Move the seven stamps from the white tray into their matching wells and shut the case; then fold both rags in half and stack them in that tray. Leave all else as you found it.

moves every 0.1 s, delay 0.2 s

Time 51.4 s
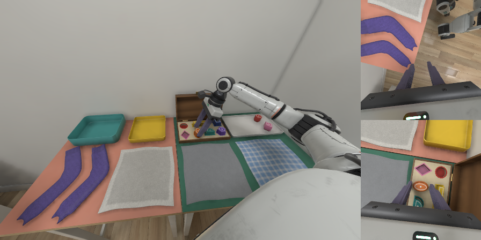C540 R524615366466594497490500599060e599567316 L393592263500600500551500414044e373539193 E469539

R534496513498518500500
R548500517497525500500e528477483
R555500520497529500500
R559501522497531499500
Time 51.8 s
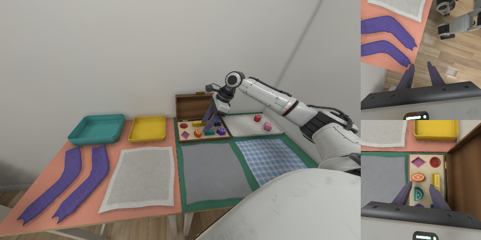C540 R538612371466594503515503599053e607561311 L393592263500600500551500414044e373539193 E469539

R559501522497531498500
R560501521497531498500
R560501521497531498500
R560501521496531497500
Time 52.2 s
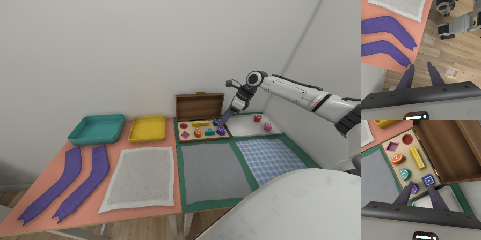C540 R564613380471595513558506581054e616550303 L393592263500600500551500414044e373539192 E469539

R560501521496531496500
R561501521497531496500
R561501520497531496500
R560501520497531495500
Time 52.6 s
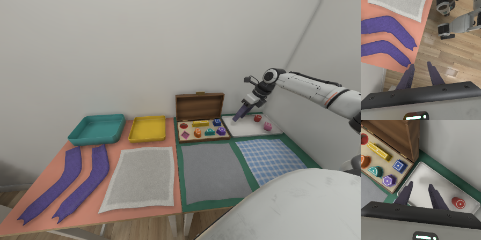C540 R591613389483597519589507545054e617548303 L393592263500600500551500414044e373539192 E469539

R559501520497530495500
R551502516497526495500
R537502512498519496500
R522500508499511497500
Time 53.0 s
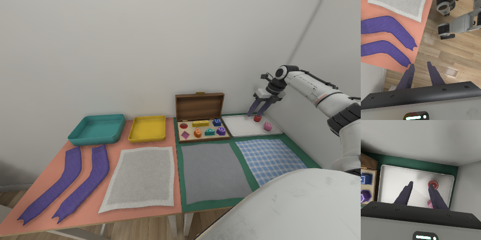C540 R613613396495598519600504506054e612553307 L393592263500600500551500414044e373539192 E469539

R509500503499504498500
R501500501
R500500501500500499500
hold
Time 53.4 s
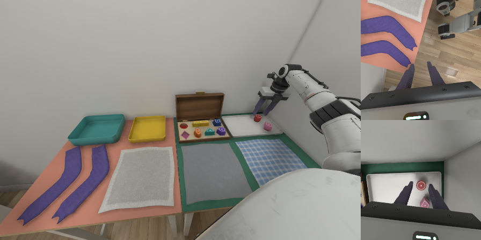C540 R622614398501599517600501492054e606555314 L393592263500600500551500414044e373539193 E469539

hold
R500505500501500499500
R500510499
R501513499
R501514500
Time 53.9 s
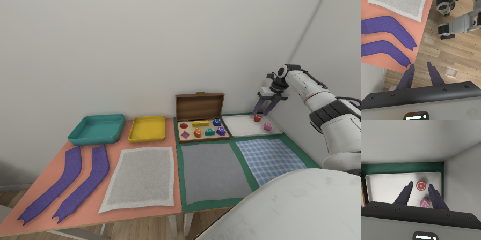C540 R622615398502598517600499491054e607556313 L393592263500600500551500414044e373539193 E469539

R500511500500499500500
R500506500500499500460
R500502500500500500460
R500501500500500500460
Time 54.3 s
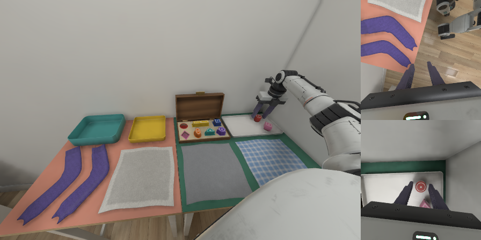C540 R622620398502598518600500492054e607557312 L393592263500600500551500414044e373539192 E469539

hold
R499500500500500500460
R499500500500500500490
R500498500500500500490
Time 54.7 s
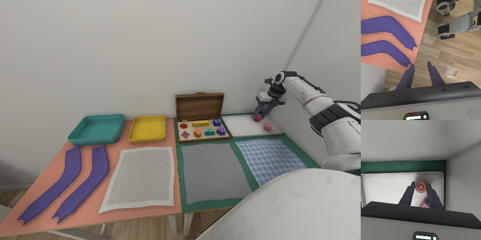C540 R622621398502598518600500492036e606557312 L393592263500600500551500414044e373539193 E469539

R501489500500500500490
R500479499
R498471499
R494470499
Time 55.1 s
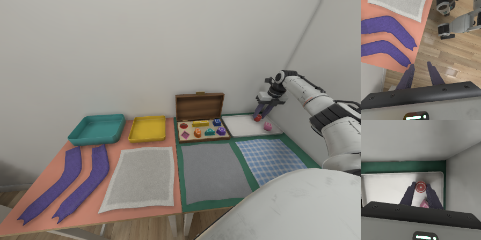C540 R622618398502598518600500492036e607556312 L393592263500600500551500414044e373539192 E469539

R480479498
R465490495
R451498492e508500492
R442500491e504500496
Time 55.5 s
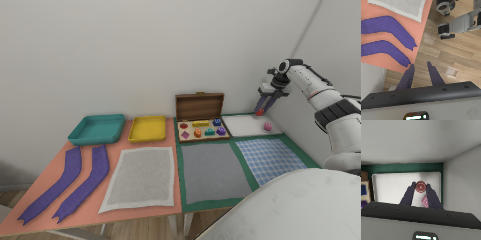C540 R616607397502598518600499492036e609554311 L393592263500600500551500414044e373539193 E469539

R439501491
R438500491499501501500
R438500491
R438500491
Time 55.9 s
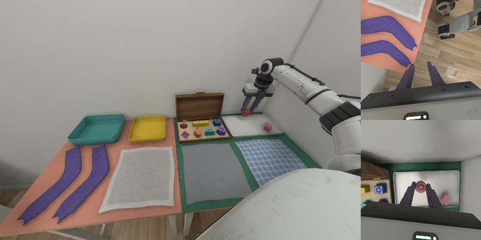C540 R591607394503598518600499492036e608556311 L393592263500600500551500414044e373539193 E469539

R439500491
R440500491
R439500491
R439500491
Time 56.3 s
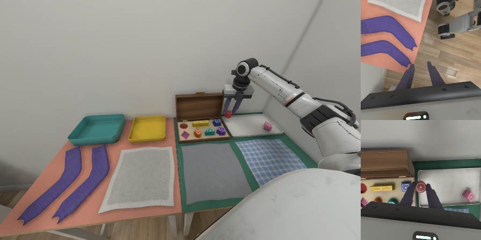C540 R567607390503598517600499491036e602560316 L393592263500600500551500414044e373539193 E469539

R439500492
R439500492e462506516
R439500491
R441500491
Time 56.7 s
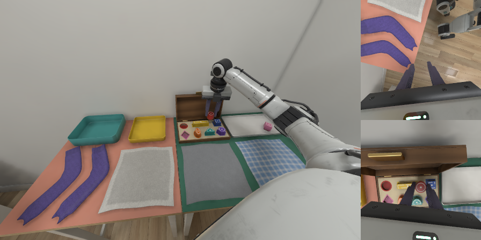C540 R537607386502598517600499491036e583566325 L393592263500600500551500414044e373539193 E469539

R446502492
R453504493501500501500
R469511496
R485518498
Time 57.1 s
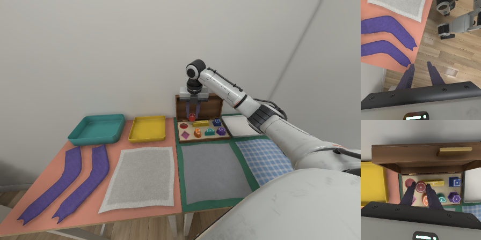C540 R515607383502599517600499491036e569568329 L393592263500600500551500414044e373539193 E469539

R495517499
R499511500
R500506500
R501502500
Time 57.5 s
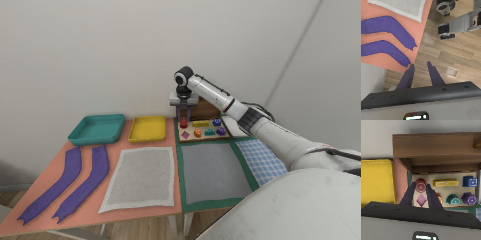C540 R506614382502598518600500491036e563571329 L393592263500600500551500414044e373539192 E469539

hold
hold
R500501501
R501502502
R500505501
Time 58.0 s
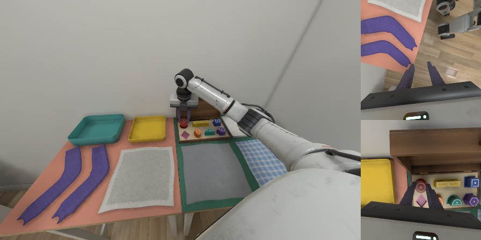C540 R506615382502598518600500491036e563571328 L393592263500600500551500414044e373539193 E469539

R500507500
R500509500
R500510500
R500508500
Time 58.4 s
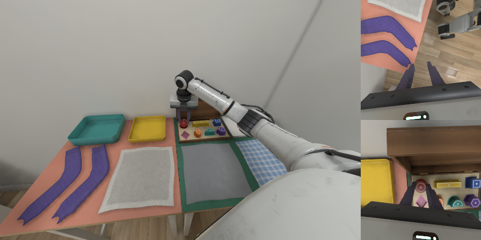C540 R506617382502598518600500491036e563572328 L393592263500600500551500414044e373539193 E469539

R500505500
hold
hold
hold
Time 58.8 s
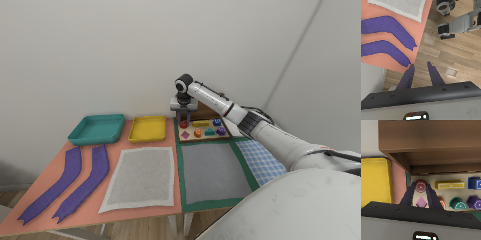C540 R506620382502598518600500491036e564573328 L393592263500600500551500414044e373539193 E469539

R500500500500500499510
hold
hold
hold
hold
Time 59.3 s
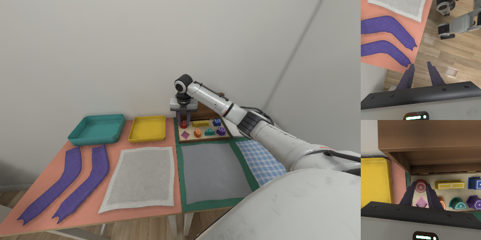C540 R506620382502598518600499491037e563573328 L393592263500600500551500414044e373539193 E469539

hold
R500495500
R500487500
R503482500
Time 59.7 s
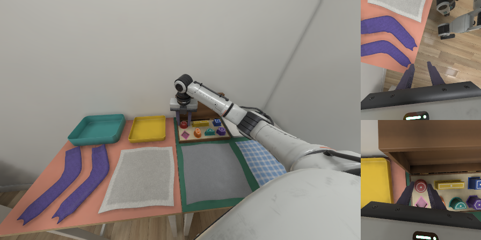C540 R506619382502598518600499491046e563573328 L393592263500600500551500414044e373539193 E469539

R508484499499499500500
R520489499498496499503
R536495499497492498500
R550500499497489497500e540493494
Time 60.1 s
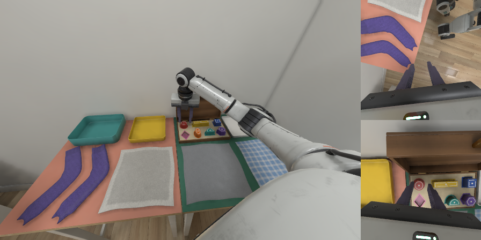C540 R509613382502598517600499492046e564571328 L393592263500600500551500414044e373539193 E469539

R558501499496488497500
R561501499495487497500
R562501499495487497500
R562501498495487497500
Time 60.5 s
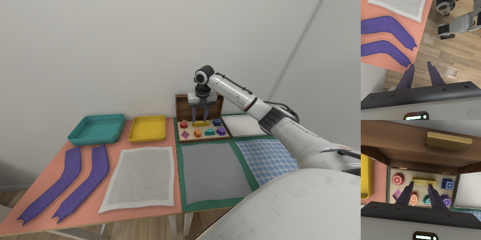C540 R531612382504599513599495509049e580568326 L393592263500600500551500414044e373539193 E469539

R562500498495487497500
R562500499495488497500
R562501499495488497500
R562501499495487498500
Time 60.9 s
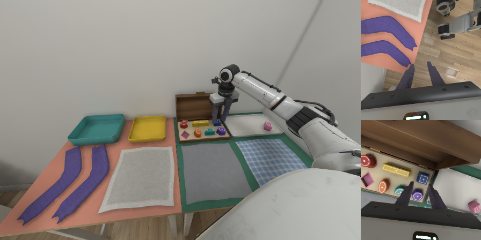C540 R562613381506600506595492531049e600561317 L393592263500600500551500414044e373539193 E469539

R562500498494487498500
R562500498494487497500
R561500499494487498500
R562500499494487498500
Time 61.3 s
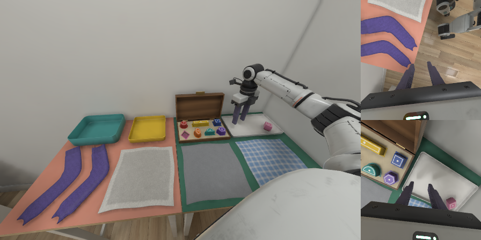C540 R589613380509600498587493550049e609555311 L393592263500600500551500414044e373539193 E469539

R562500498494487498500
R558500498495488498500
R551500499495489498500
R538500500496492498500
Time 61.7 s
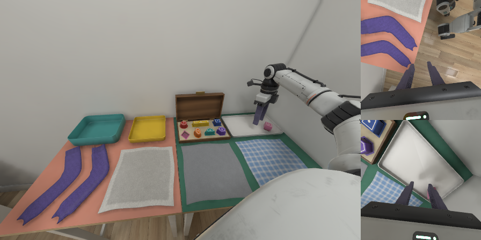C540 R616613379511599491576497565049e610553310 L393592263500600500551500414044e373539192 E469539

R520501500498496499500
R508500500499498499500
R503500501
hold
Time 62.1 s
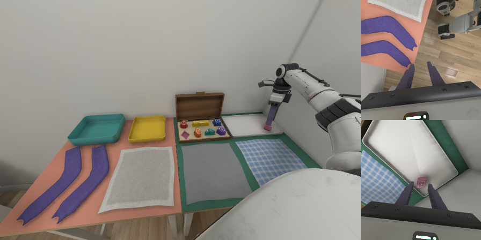C540 R626613378512599488571500571049e608553312 L393592263500600500551500414044e373539192 E469539

hold
hold
R500505499
R500511498
R500515499
